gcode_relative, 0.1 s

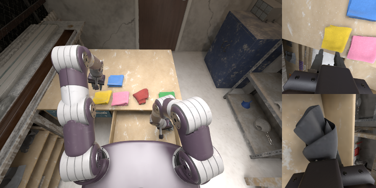R 323 -223 743, 0 -60 -80, 1 -80 60, 16. L 530 301 990, 6 26 -96, 1 -96 -26, 35. Base. Head 0 55. Camera 16 1 1649, 57 0 -82, 0 -100 0

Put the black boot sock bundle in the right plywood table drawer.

T1 G91 G1 X0.2 Y4.7 Z-4.6 A-0.3 B0.1 C0.0 S9.4
